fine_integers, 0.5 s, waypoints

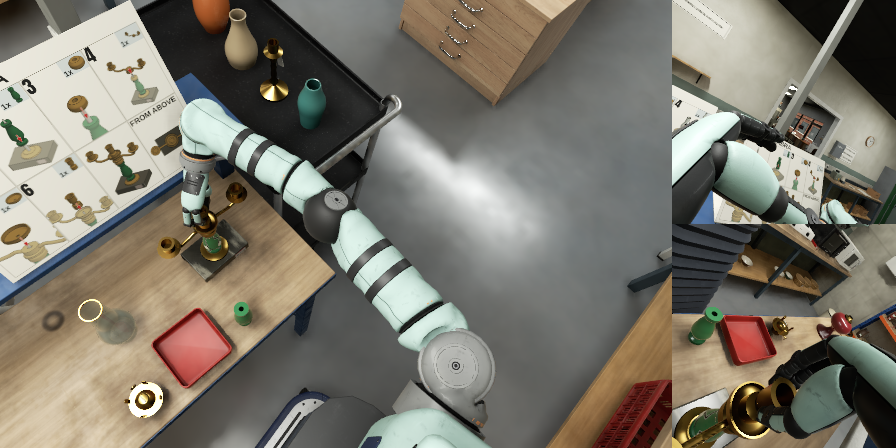R 575 -236 1083, 1 0 -100, -33 94 0, 18, tips 14 24 105, 20 54 106, 5 55 105. L 432 228 1434, -3 -100 -6, -96 4 -27, 81, tips 13 10 103, 18 -89 104, 3 -89 105. Base. Camera 188 -22 1952, 17 -39 -91, -80 -59 11
57531,-23615,108309,-5255,30911,12,1790,1410,2413,10461,2013,5439,10555,492,5487,10542,43164,22840,143426,10837,-14715,13540,8060,1271,1027,10333,1784,-8897,10428,343,-8946,10526,0,0,0

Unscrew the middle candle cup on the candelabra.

57520,-23501,108252,-1970,31340,14,2195,1441,2244,10442,2033,5616,10523,491,5736,10553,43263,22910,143389,10843,-14705,13533,8060,1269,1025,10334,1784,-8896,10429,343,-8945,10527,-1,-2,-1
